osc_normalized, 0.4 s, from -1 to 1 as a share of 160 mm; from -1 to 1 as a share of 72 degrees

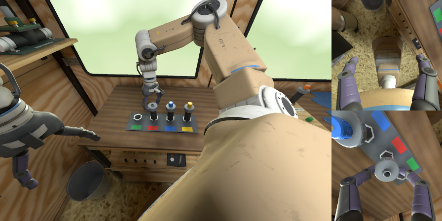R 408 -373 126, 0 0 -100, 13 99 0, 46, tips 0 -31 146, 0 31 146. L 347 -2 253, 0 0 -100, 0 -100 0, 126, tips 0 75 146, 0 -74 147. Base. Head -52 45. Camera 78 -67 541, 43 -56 -71, -79 -62 0

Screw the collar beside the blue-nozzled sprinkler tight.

[-0.001, 0.003, 0.001, -0.004, -0.002, -0.660, 0.50, 0.000, 0.000, 0.000, 0.000, 0.000, 0.000, 0.000, 0.000, 0.000, 0.000, 0.000, 0.000, -1.00, 0.000, 0.000, 0.000, 0.000, 0.000, 0.000, 0.000, 0.000, 0.000, 0.000, 0.000]
